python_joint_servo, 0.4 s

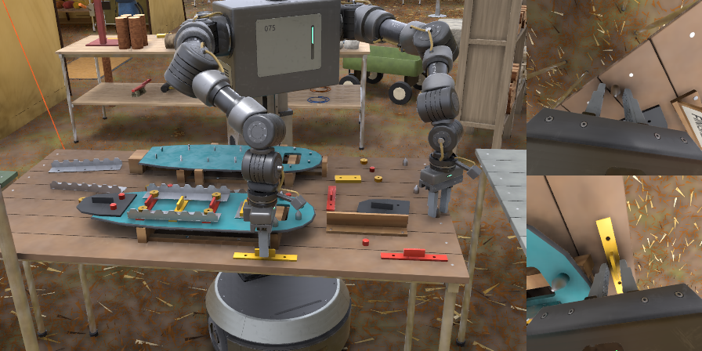R joints 93 24 -125 66 -59 16 76, 625 -310 26, 0 0 -100, 86 -52 0, 20. L joints 91 7 -126 56 -59 20 -27, 642 177 19, 0 0 -100, 15 -99 0, 32. Torso joints 730. Base. Camera 1700 -765 734, -84 36 -41, 40 91 -3
right.servo_j([1.620, 0.426, -2.183, 1.150, -1.038, 0.273, 1.328])
right.gripper.move(0.020)
left.servo_j([1.582, 0.128, -2.195, 0.983, -1.038, 0.341, -0.477])
left.gripper.move(0.032)
torso.move(0.730)
base.move(0.000, 0.000, 0.000)

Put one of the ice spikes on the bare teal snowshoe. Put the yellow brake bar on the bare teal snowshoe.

right.servo_j([1.608, 0.422, -2.184, 1.137, -1.030, 0.271, 1.323])
left.servo_j([1.572, 0.123, -2.199, 0.971, -1.031, 0.340, -0.479])
